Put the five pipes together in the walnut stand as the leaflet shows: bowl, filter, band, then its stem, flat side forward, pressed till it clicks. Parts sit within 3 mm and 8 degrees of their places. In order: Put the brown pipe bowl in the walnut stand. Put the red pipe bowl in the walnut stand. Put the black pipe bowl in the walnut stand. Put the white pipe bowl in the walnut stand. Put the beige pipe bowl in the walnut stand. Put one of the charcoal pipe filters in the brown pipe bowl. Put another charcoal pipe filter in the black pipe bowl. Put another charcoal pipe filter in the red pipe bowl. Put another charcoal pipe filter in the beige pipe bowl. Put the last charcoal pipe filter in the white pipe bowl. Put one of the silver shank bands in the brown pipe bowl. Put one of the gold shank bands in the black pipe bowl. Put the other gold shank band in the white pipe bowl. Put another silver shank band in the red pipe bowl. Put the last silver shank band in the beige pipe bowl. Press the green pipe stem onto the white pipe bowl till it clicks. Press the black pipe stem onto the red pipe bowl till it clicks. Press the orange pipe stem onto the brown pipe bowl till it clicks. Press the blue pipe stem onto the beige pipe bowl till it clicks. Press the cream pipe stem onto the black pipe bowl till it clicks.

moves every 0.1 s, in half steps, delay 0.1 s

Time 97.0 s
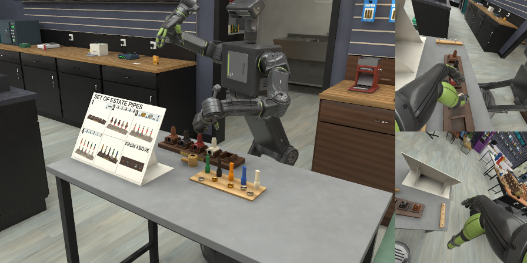C519 R469546694500600500416500445096t515488623i521606624m504606625r487607622l472604602e459536766 L515620609546567559586484451032t515477624i524429626m506430626r490460566l479461559e580591598

L484502496470478497500
L484504498470478497500
L486502498470478497500
L486502498470478495500
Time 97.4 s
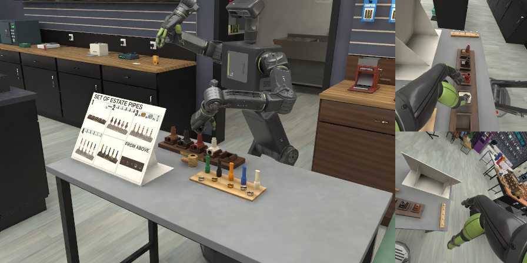C519 R469546694500600500416500445096t515488623i521606624m504606625r487607622l472604602e459536766 L511621607539578549592472471032t515477624i524429626m506430626r490460566l479461560e585587596

L484502498470476495500
L484502500470478497500
L484502498470478497500
L484504498470478497500
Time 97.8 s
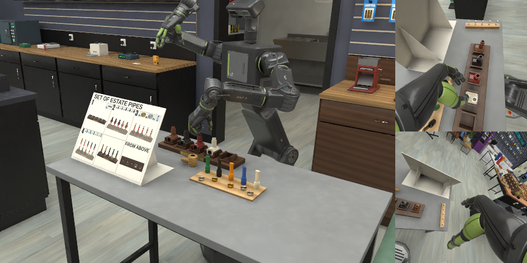C519 R469546694500600500416500445096t515488623i521606624m504606625r487607622l472604602e459536766 L508623606534586537594465494032t515477624i524429626m506430626r490460566l479461560e587584595

L484504500470478497500
L484504500470478495500
L484504500470478495500
L484504498470478497500
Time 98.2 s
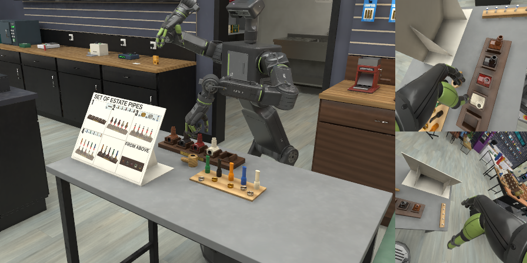C519 R469546694500600500416500445096t515488623i521606624m504606625r487607622l472604602e459536766 L504624604532592523591464518032t515477624i524429626m506430626r490460566l479461560e586583595

L482504498468478497500
L482504500468478495500
L484504500470478495500
L484504498470478495500
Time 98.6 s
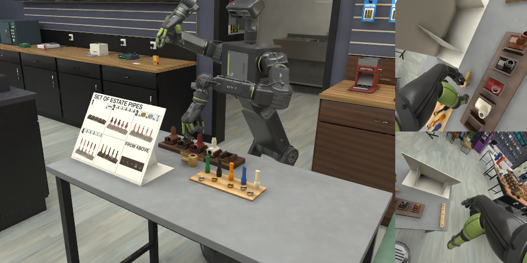C519 R469546694500600500416500445096t515488623i521606624m504606625r487607622l472604602e459536766 L500626603532594506585468542032t515477624i524429626m506430626r490460566l479461560e580582596

L482504498470478495500
L482506498470478495500e452496511
L482506498468478495500
L484506498468478495500
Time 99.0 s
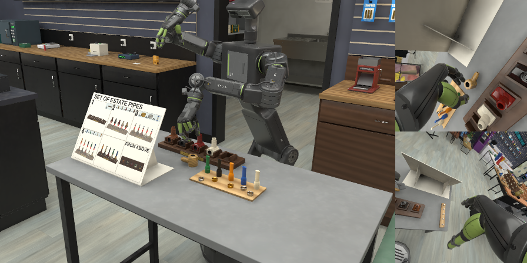C519 R468546694500600500416500445096t515488623i521606624m504606625r487607622l472604602e459536766 L496627601536593491575477562032t515477624i524429626m506430626r490460566l479461560e572582598

L484506498470478497500
L482514498470480497500
L482526498470480495500
L486544498474480496500
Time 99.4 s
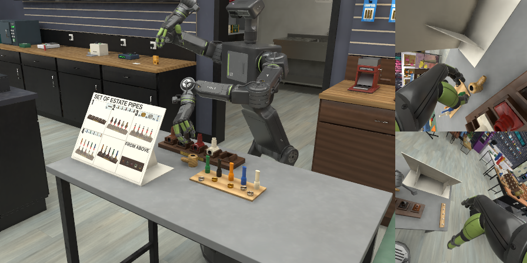C519 R469546694500600500416500445096t515488623i521606624m504606625r487607622l472604602e459536766 L491631599542587475562493578032t515477624i524429626m506430626r490460566l479461560e558584603

L490562498480486498500
L496562498488492498500
L500546500
L504526502
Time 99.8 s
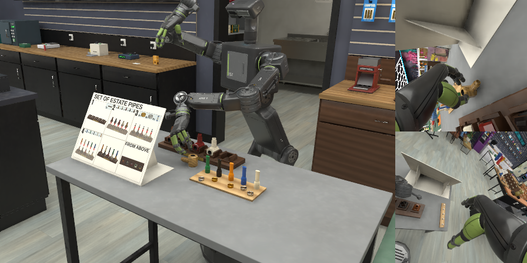C519 R468546694500600500416500445096t515488623i521606624m504606625r487607622l472604602e459536766 L490643599546583470555499583032t515477624i524429626m506429626r490460566l479461560e553590608

hold
hold
hold
L500498500
hold
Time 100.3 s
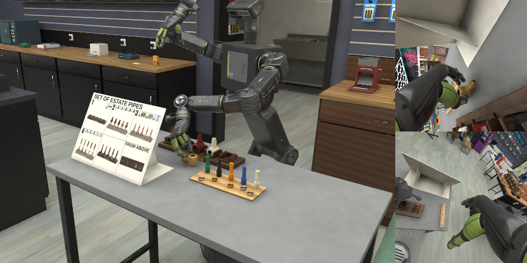C519 R469546694500600500416500445096t515488623i521606624m504606625r487607622l472604602e459536766 L490645599546583470555499583032t515477624i524429626m506429626r490460566l479461560e553591609

hold
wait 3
L504498500
hold
hold
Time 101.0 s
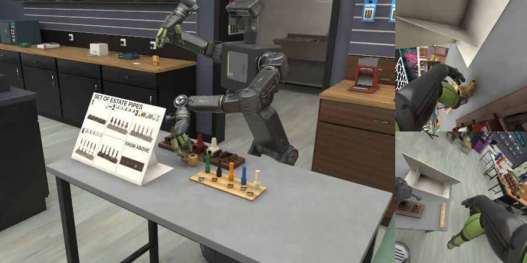C519 R468546694500600500416500445096t515488623i521606624m504606625r487607622l472604602e459536766 L490645599546583470556499583032t515477624i524429626m506429626r490460566l479461560e553591608

hold
L500502498e498494500
L500506494500500502500
L500512496
L502520498
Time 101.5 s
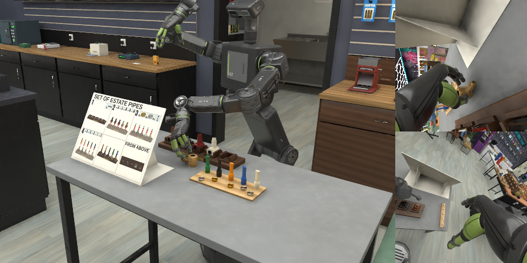C519 R468546694500600500416500445096t515488623i521606624m504606625r487607622l472604602e459536766 L490647598545584470555500583032t515477624i524429626m506429626r490460566l479461560e553591608

L502524502
L502522502i500501500m500501500
L502514502t501494499i500504499m500504499r500500499l500500499
L502506502t500497501i500503500m500503500r500499500l501500500
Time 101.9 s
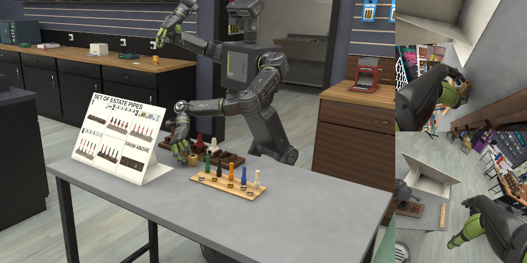C519 R468546694500600500416500445096t515488623i521606624m504606625r487607622l472604602e459536766 L490651597546584470555500583032t515477624i524430625m506430626r490460566l479461560e553593609

Lt501491498i499505499m500505498r500500499l500500499
L502498500t500502500i500499500m501500500r500500501l500500501
Lt500494498i500504499m500504499r500500499l500500499
Lt499499501i500503501m500503501r500500501l500500501
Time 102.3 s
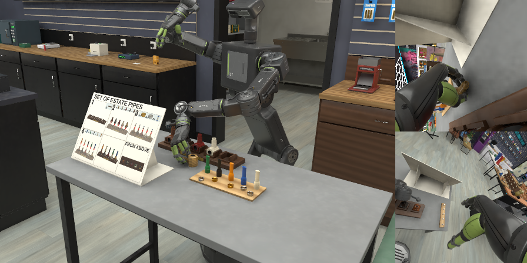C519 R468546694500600500416500445096t515488623i521606624m504606625r487607622l472604602e459536766 L490652598545584470556500583023t515472623i524433625m506434625r490460566l478461559e553594610

Lt500493501i500509501
Lt500505501i500503500m500499500
Lt500501500i500503500m500501500
Lt501489497i499504498m500506498r500500498l501500498
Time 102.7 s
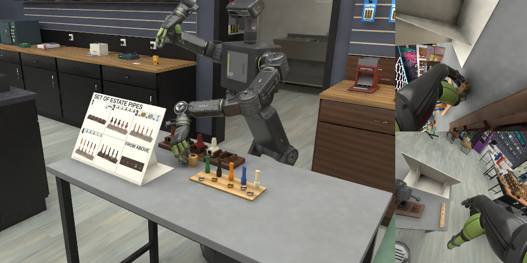C519 R468546694500600500416500445096t515488623i521606624m504606625r487607622l472604602e459536766 L490652598545584470556500583019t515472625i524438626m506435625r490460566l478461560e553594610

Lt502477493i498510497m500511496r500500497
Lt503472489i498513494m499513494l501500497
Lt502474490r500500497l501500497
L502492502i498515494m499514494r500500497
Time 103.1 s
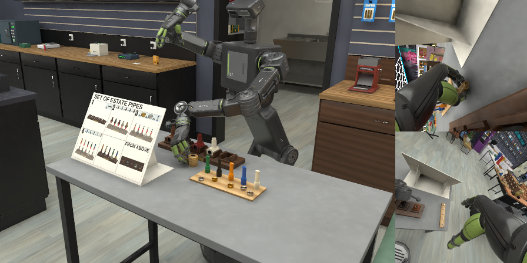C519 R468546694500600500416500445096t515488623i521606624m504606625r487607622l472604602e459536766 L490652597545584470556500583015t516468624i524439625m506437625r490460564l479461557e553594610

L504468502502502500500i498514495l501500497
L510444502506504502500r500500497
L522438504514510504500t502474490m500513495l500500498
L534440507524518504500
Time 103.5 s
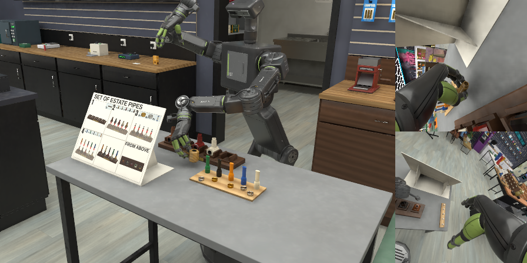C519 R468546694501600500416500445096t515488623i521606624m504606625r487607622l472604602e459536766 L491644598544585472558498582014t515468624i524440625m506438625r491460560l480461554e555591607

L542444509528522504500r499499497l500499498e567466459
L542448509530520507500
L538452511530520507500
L536454515530522505500r500499499l500499499
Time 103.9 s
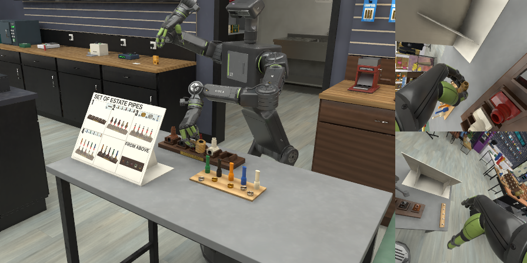C519 R469546694500600500416500445096t515488623i521606624m504606625r487607622l472604602e459536766 L499633600536592484570485570014t515468624i524440625m506438625r490460557l479460552e569585599

L536454517530522505500
L536456517528520504500
L536456517530520507500r500499499l500499499
L534456517530520507500
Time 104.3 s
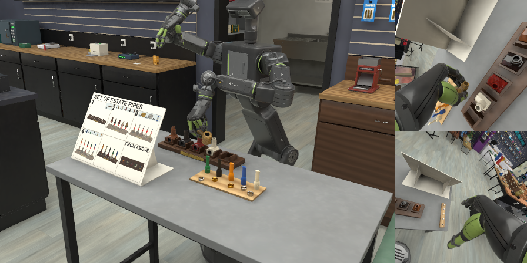C519 R469546694500600500416500445096t515488623i521606624m504606625r487607622l472604602e459536766 L506624604531595499581475553014t515469624i524440625m506438625r490459557l479459551e583580595

L528460516526518504500
L522468514520514504500r499498499
L514480510512508502500
hold
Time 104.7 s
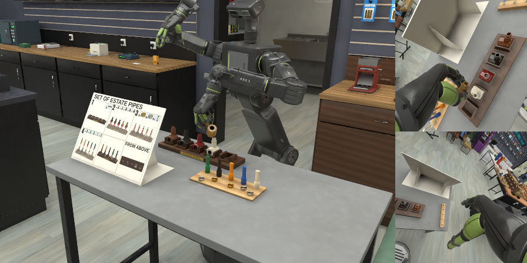C519 R469546694500600500416500445096t515488623i521606624m504606625r487607622l472604602e459536766 L512617607527596512588471538014t515469624i524440625m506438625r490457556l478458551e593577594

hold
hold
hold
hold
B503500500
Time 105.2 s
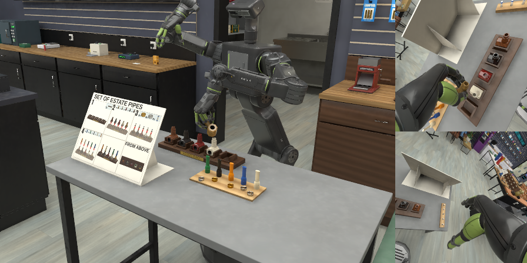C519 R469546694500600500416500445096t515488623i521606624m504606625r487607622l472604602e459536766 L512616608527595512588470537014t515468624i524440625m506438625r490457555l478458551e594577594

B513501501
B525502502
B535502503
B541502504
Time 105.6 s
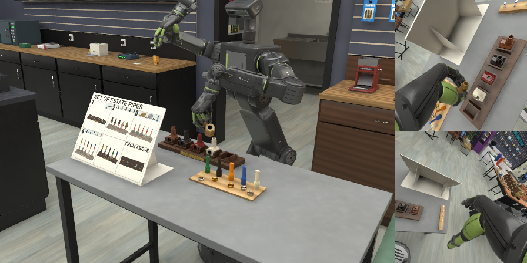C519 R462545689500600500417500445096t515488623i521606624m504606625r487607622l472604602e451536760 L506616602527596512588470537014t515469624i524440625m506438625r490457555l478458551e586577588

B542502504
B537502503
B527502502
B514501501
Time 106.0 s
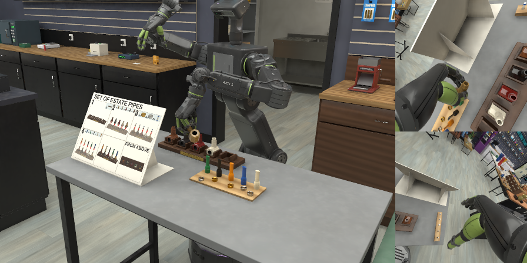C519 R447546676501600500417501444096t515488623i521606624m504606625r487607622l472604602e438536749 L492617591528595513587469538014t515468624i524440625m506438625r490457555l478458551e575577579

hold
hold
hold
hold
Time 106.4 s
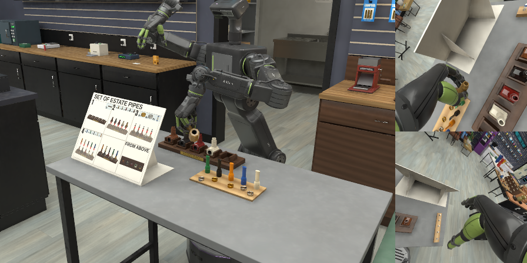C519 R449545678500600500417500444096t515488623i521606624m504606625r487607622l472604602e438536749 L494616592527596513587470538014t515469624i524440625m506438625r490457555l478458551e575577578

hold
hold
hold
hold
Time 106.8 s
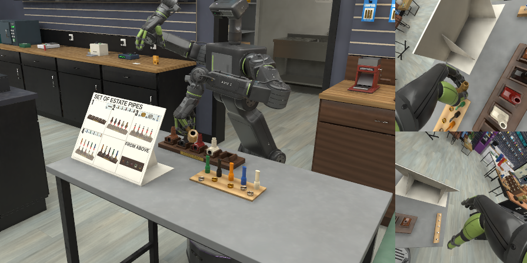C519 R447546676501600500417501444096t515488623i521606624m504606625r487607622l472604602e438536749 L492617591528595513587470538014t515468624i524440625m506438625r490457555l478458551e574577579

hold
R502498504 L504498504502502500500
L512500502508508502500
L524504502516514504500
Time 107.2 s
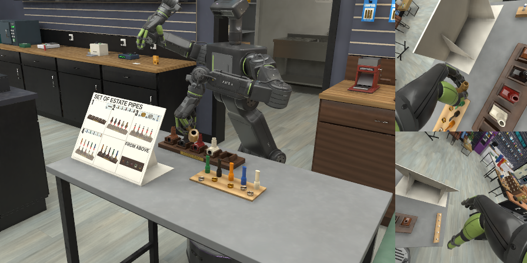C519 R448546677500600500417500444096t515488623i521606624m504606625r487607622l472604602e438536749 L493616592527595514588470536014t515468624i524440625m506438625r490457555l478458551e575577579

L534506505524520504500i497513496m499514494
L540506505528522506500
L540506505528522506500
L540506507528524506500
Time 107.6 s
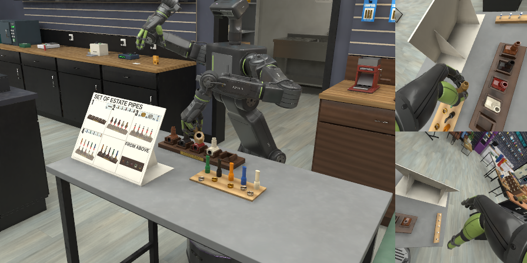C519 R448546677500600500417500444096t515488623i521606624m504606625r487607622l472604602e438536749 L501618592526593527593469517014t515469624i523440625m505438625r490457555l478458551e584577579

L538506507528524506500
L538508505526522506500
L538506505526522506500
L538506507528524504500
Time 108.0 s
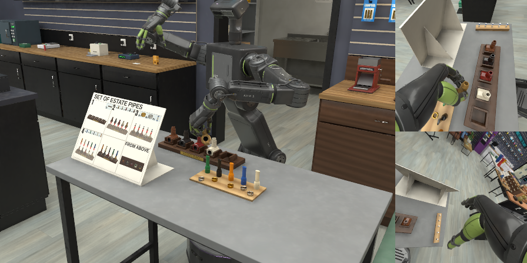C519 R448546677500600500417500444096t515488623i521606624m504606625r487607622l472604602e438536749 L509620594527587540596472494014t515469624i523440625m505439625r490457555l478458551e593577581

L538508507528524504500
L538508507528524506500
L538508507528524506500
L538508507526524504500
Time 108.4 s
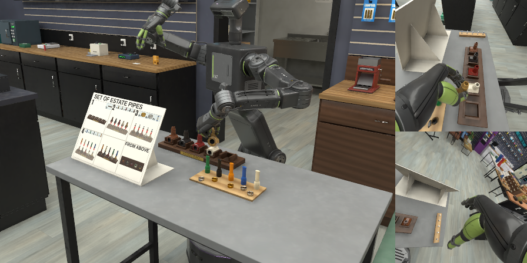C519 R448546677500600500417500444096t515488623i521606624m504606625r487607622l472604602e438536749 L517622595532579553594481472014t515469624i523440625m505439625r490457555l478458551e596578582

L536508509526524504500
L536508509528524506500
L538510509528524506500
L538512509528524504500
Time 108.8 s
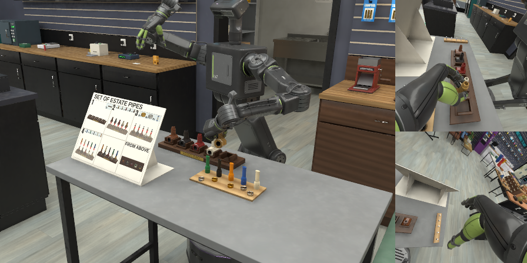C519 R448546677500600500417500444096t515488623i521606624m504606625r487607622l472604602e438536749 L526623597539568562588493452014t515469624i523440625m505439625r490457555l478458551e595581583

L534516509526522504500
L530522509522520504500
L520524506514514502500
L510522504506506500500
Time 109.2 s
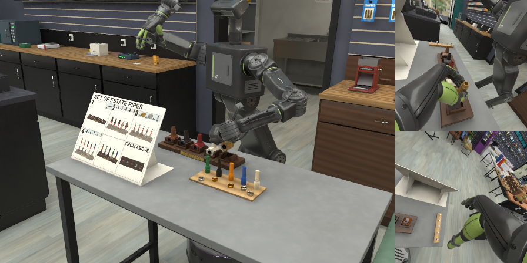C519 R448546677500600500417500444096t515488623i521606624m504606625r487607622l472604602e438536749 L533628598546558567579507439014t515469624i523440625m505439625r490457555l478458551e592586583

L504512504502502500500
L502502504t501474489m500513493
hold
hold
